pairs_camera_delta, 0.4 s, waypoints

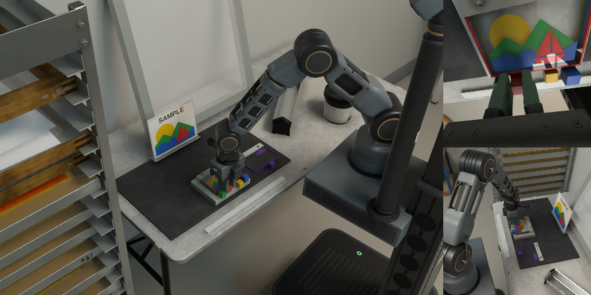R 16 110 1621, -1 76 65, 74 -43 52, 17. Base. Camera 1206, 1 -76 -65

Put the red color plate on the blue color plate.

position x=+0 y=+0 z=+1 grip=+10 | base forward=+0 left=+0 turn_left=+0.0
